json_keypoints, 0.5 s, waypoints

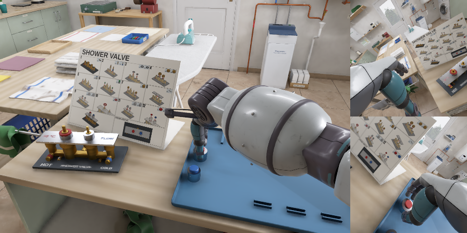R 814 -271 48, 0 0 -100, 99 11 0, 49, tips 21 24 153, 34 93 155, 9 93 155. L 674 348 314, 0 0 -100, -100 0 0, 119, tips 21 14 152, 30 -130 154, 6 -130 154. Camera 165 -341 547, 84 19 -51, 22 -98 -1
{"right": {"points": [814.7, -270.0, 167.6, 780.3, -274.4, 47.8, 848.4, -266.7, 47.5], "thumb": [21.0, 23.6, 153.1], "index": [33.8, 92.5, 154.8], "middle": [8.6, 92.6, 154.6]}, "left": {"points": [673.7, 348.4, 433.9, 604.1, 348.4, 313.9, 743.1, 348.4, 313.9], "thumb": [21.5, 13.7, 151.9], "index": [29.9, -129.6, 153.6], "middle": [5.8, -130.1, 154.5]}}

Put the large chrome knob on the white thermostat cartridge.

{"right": {"points": [813.6, -271.0, 147.3, 780.4, -274.5, 27.3, 847.0, -266.6, 27.4], "thumb": [21.1, 25.6, 153.1], "index": [33.8, 90.5, 154.8], "middle": [8.6, 90.6, 154.6]}, "left": {"points": [673.3, 348.7, 434.4, 603.9, 348.6, 314.4, 742.9, 348.7, 314.4]}}
